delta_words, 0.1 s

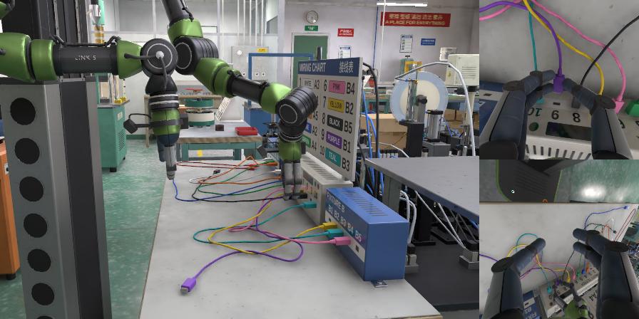R -159 211 897, -6 87 50, -25 -50 83, 42, tips 0 -30 145, 12 29 147, -12 29 146. L 129 312 1008, 2 100 -7, -13 8 99, 10, tips 0 13 144, 12 -14 146, -12 -14 146. Base. Camera 383, 0 22 98, 100 0 0

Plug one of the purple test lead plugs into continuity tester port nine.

R right 0 tipaway 0 open 1t500500500i500500500m500500500 L right 15 down 9 away 2 cw 1 tipleft 1 close 10t500474486i500523489m500523489 B500500500
